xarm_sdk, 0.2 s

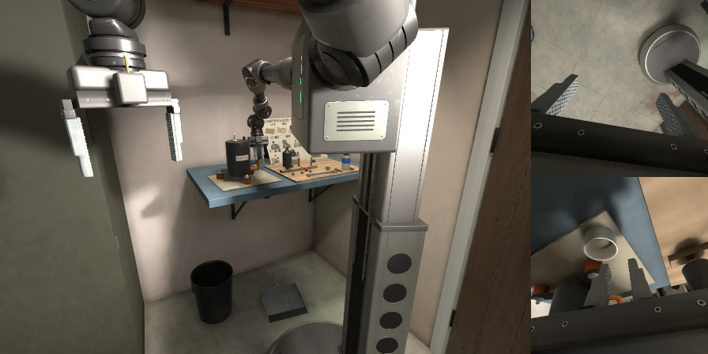R 260 -661 73, -9 44 -89, -98 -19 0, 25. L 401 299 283, 0 0 -100, -73 -69 0, 110. Base. Camera 206 650 356, 2 -96 -28, -100 -1 -3
right.set_servo_cartesian([260.3, -660.6, 72.5, 179.8, 26.8, -79.1])
right.set_gripper_position(195)
left.set_servo_cartesian([400.9, 299.1, 283.4, 179.9, -0.2, -46.7])
left.set_gripper_position(850)
base.move(0.0, 0.0, 0.0)

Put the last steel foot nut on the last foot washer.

right.set_servo_cartesian([249.5, -675.0, 73.2, 179.5, 27.1, -52.7])
left.set_servo_cartesian([401.2, 299.6, 283.0, 179.9, -0.2, -46.7])
base.move(-0.1, 0.0, 0.0)
